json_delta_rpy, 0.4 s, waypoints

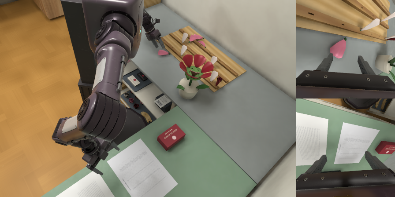R 70 -450 901, 42 0 -91, 42 89 19, 110. L 238 419 822, 59 -21 -78, 54 -62 57, 71. Base. Camera 202 -771 1822, 0 59 -81, 99 10 8

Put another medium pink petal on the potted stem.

{"right": {"position": {"x": 0.1, "y": 0.2, "z": 0.3}}, "left": {"position": {"x": -4.6, "y": 1.5, "z": -8.9}, "rotation": {"roll": 26.4, "pitch": -10.2, "yaw": -16.6}}}
